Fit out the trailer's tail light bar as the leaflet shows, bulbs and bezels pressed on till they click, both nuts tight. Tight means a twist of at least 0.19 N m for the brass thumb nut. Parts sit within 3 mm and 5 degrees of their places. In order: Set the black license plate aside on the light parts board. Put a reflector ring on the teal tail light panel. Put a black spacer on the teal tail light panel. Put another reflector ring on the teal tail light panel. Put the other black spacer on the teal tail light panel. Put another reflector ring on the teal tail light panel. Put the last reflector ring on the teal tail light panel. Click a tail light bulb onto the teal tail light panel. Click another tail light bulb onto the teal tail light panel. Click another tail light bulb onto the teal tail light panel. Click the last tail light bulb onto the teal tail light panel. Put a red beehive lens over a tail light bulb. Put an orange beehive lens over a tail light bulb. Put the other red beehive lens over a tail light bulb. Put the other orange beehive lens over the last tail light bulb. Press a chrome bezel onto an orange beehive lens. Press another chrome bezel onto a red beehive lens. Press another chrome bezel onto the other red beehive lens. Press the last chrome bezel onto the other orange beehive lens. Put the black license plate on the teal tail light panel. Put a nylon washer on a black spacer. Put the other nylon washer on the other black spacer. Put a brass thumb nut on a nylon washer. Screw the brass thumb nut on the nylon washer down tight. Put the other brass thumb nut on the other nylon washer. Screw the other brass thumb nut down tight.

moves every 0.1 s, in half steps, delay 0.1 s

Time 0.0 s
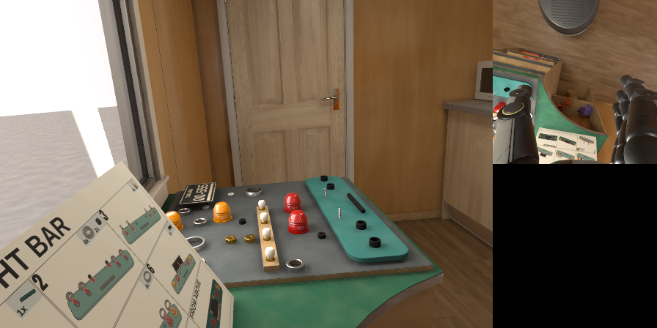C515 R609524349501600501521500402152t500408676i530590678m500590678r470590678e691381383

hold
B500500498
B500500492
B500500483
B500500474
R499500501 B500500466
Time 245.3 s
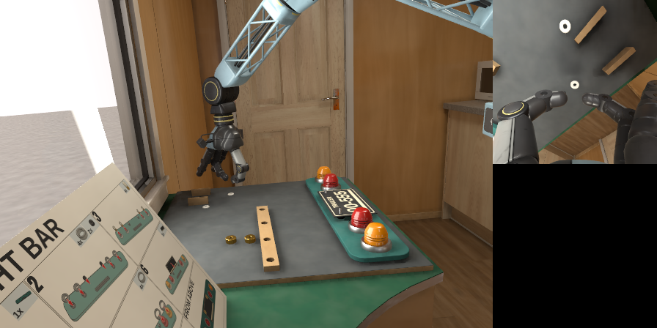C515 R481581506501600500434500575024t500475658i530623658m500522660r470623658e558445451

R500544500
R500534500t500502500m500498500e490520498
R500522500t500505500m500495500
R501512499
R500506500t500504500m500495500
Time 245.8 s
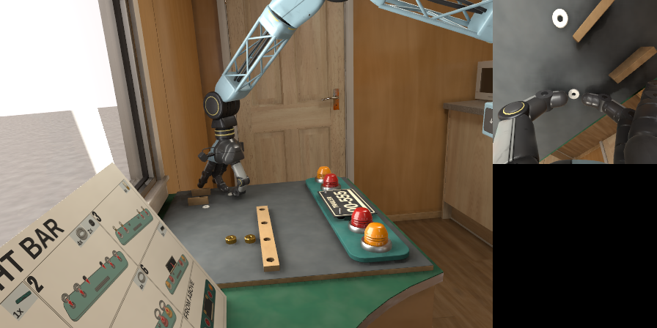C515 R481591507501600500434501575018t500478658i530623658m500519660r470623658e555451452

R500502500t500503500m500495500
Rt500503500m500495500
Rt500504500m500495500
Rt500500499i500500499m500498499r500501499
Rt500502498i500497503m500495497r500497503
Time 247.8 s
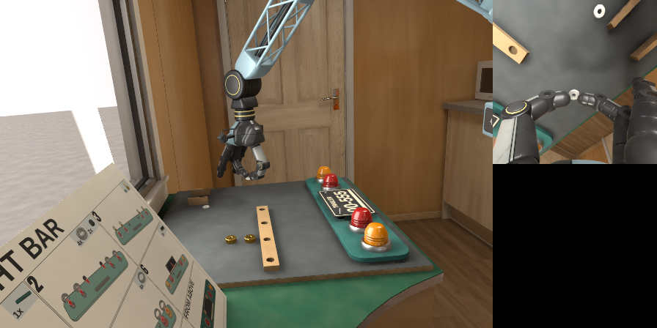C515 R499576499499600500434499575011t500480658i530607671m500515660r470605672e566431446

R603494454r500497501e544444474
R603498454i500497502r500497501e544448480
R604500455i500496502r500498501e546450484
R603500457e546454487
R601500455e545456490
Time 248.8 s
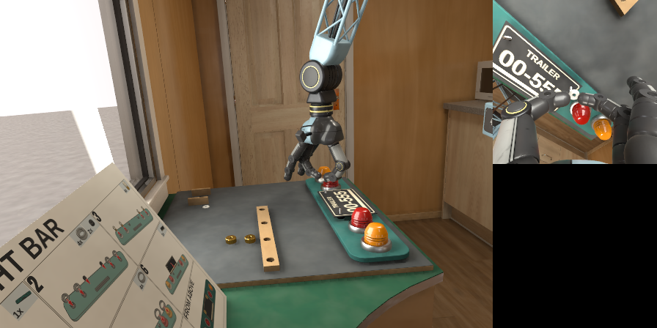C515 R548575477499600500434499575011t500480658i530600674m500515660r470600674e590405439

R501512499
hold
hold
hold
hold
R501504501
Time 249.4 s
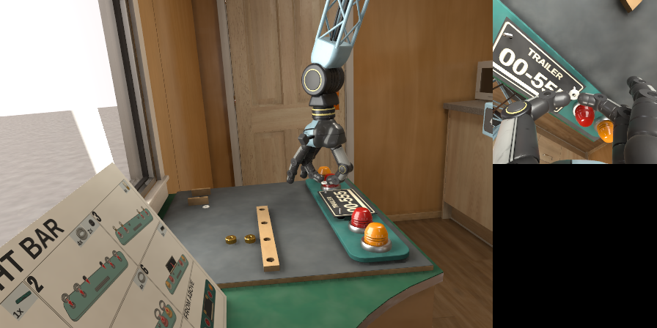C515 R549577477500600500434500575011t500480658i530600674m500515660r470600674e589406440

R503512503
R501518501
R501522501
R500522500
R500520500
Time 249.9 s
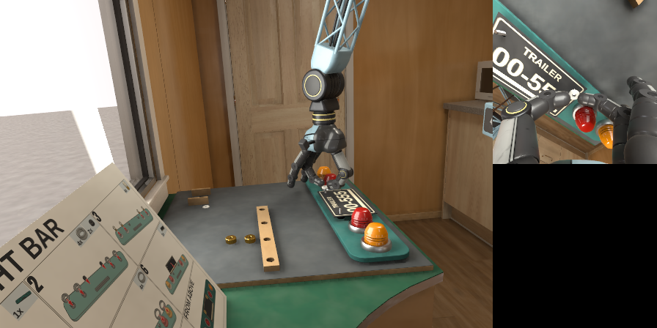C515 R549581477500600500434500575011t500480658i530600674m500515660r470600674e587408441

R500514500
R500508500
R500504500
hold
hold
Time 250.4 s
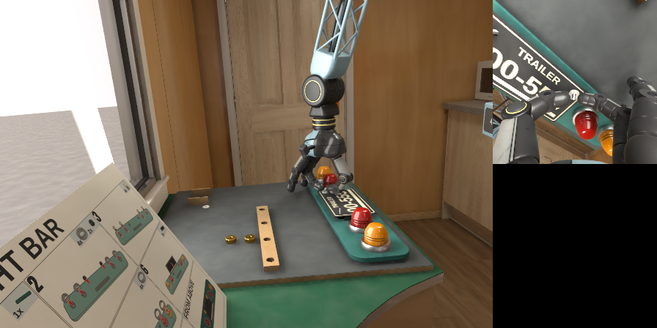C515 R549584477500600500434500575011t500480658i530600674m500515660r470600674e584410443

hold
Rt500502500m500497499
Rt500501500m500499500
Rt500499500m500501500
hold
Rt500498500m500502500
Rt500496500i500510494m500505500r500510494
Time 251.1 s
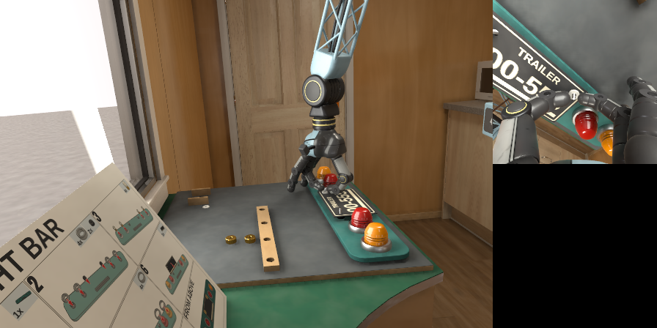C515 R549584477500600500434500575012t500480658i530600674m500515660r470600674e584410443

Rt500496500i500516490m500506500r500515491
Ri500519488r500516490
Rt500499500i500515489r500513491
Ri500509493r500510492
Ri500504496r500508494
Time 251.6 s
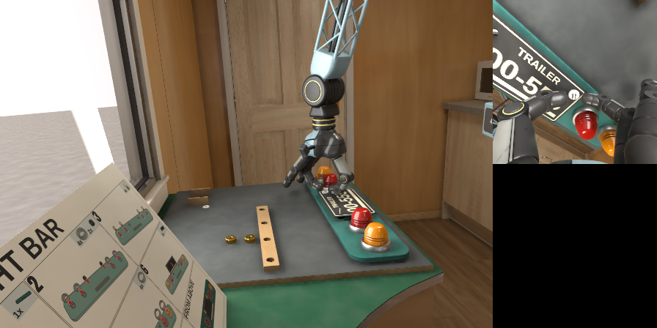C515 R549584477500600500434500575022t500476658i530620661m500521660r470617663e584410443

Ri500505496
R500494500
R503486500
R494476500500506500500
R482468501500516500500
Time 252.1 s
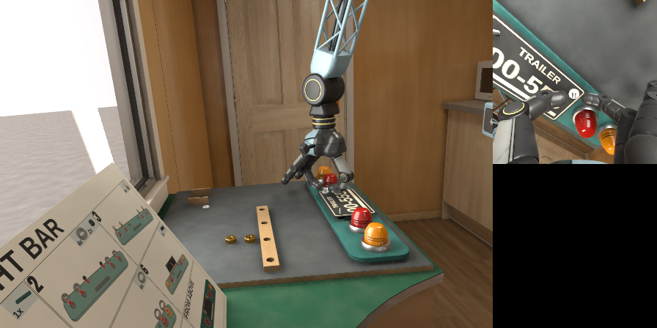C515 R549583477500600500434500575022t500476658i530624657m500521660r470625657e585409443

R459470503500530500500t500499500m500501500
R438480504500542500500
R422490506500550500500
R414496505500554500500
R412498507500556500500
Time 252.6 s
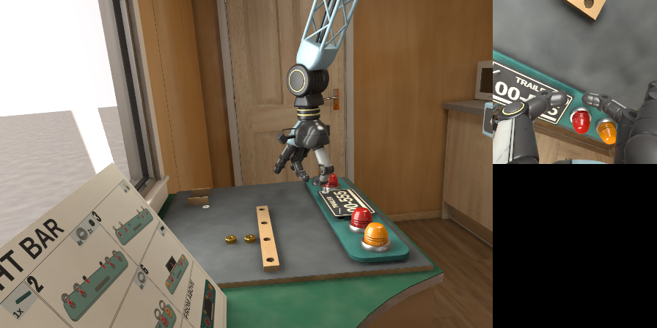C515 R537577478500600500460500592023t500475658i530625657m500522660r470625657e583410433

R411500508500556500500
R408500508500556500500
R409500507499556501500e453556462
R409500507500556503500
R411500508501558501500
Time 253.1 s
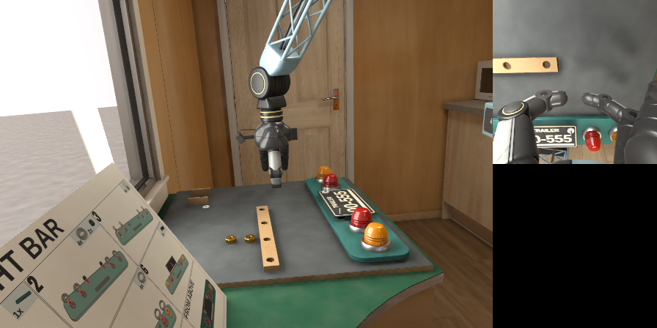C515 R511576480501600500516500599024t500475658i530625657m500522660r470624657e567427421

R411500508500558500500
R411502508499556501500
R409502507500556503500
R411500508501556501500
R411500505501556501500
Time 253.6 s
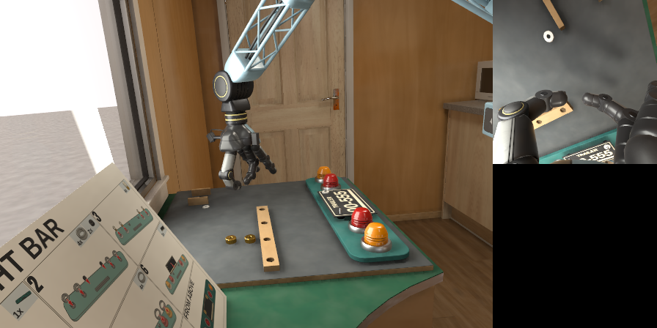C515 R489576482501600500560500580024t500475658i530625657m500522660r470624657e559441417

R411500508499556501500
R419500508499548501500
R432500507500532503500e476556512
R453504503500516503500
R477510502
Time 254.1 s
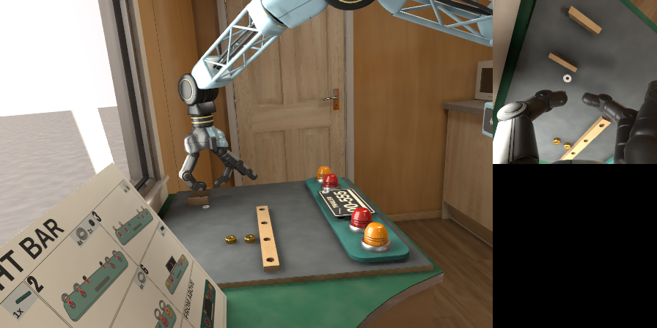C515 R467576484501600500589499546024t500475658i530625657m500522660r470624657e550459419

R493512504
hold
R501502499
hold
hold
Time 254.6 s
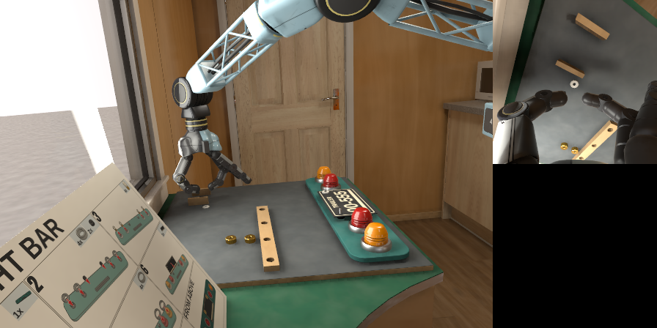C515 R464578484500600500590500544024t500475658i530625657m500522660r470624657e549462420

hold
R500510500
R500524500
R501540499
R500546497
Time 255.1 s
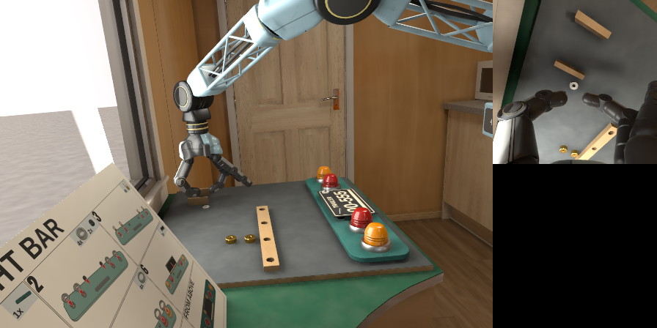C515 R464582484500600500590500544024t500475658i530625657m500522660r470624657e548463420

R500542500
R500534500t500502500m500498500
R500524500t500506500m500495500
R500512500m500495500
R500504500m500495500
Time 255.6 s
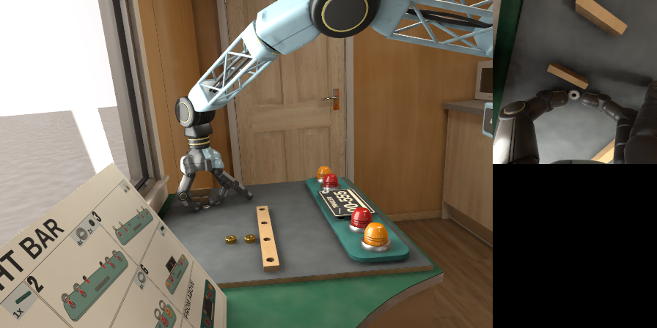C515 R464591484500600500590500544018t500478658i530625657m500520660r470624657e547469421

Rt500503500m500495500
R500502500t500503500m500495500
Rt500499499m500499499
Rt500500498i500497503m500497498r500498501
Rt500501498i500493506m500495497r500494505
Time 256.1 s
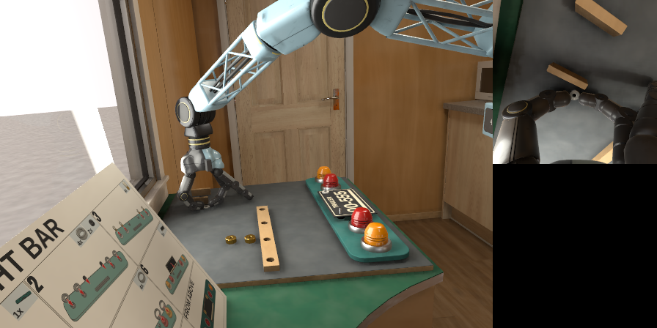C515 R464591484500600500590500544012t500481658i530625657m500516660r470624657e546469421

Rt500503498i500493506r500493506
Rt500503499i500492506m500496499r500492506
Ri500492506r500492506
Ri500492506r500492506
R499502499t500503499i500492506r500492506
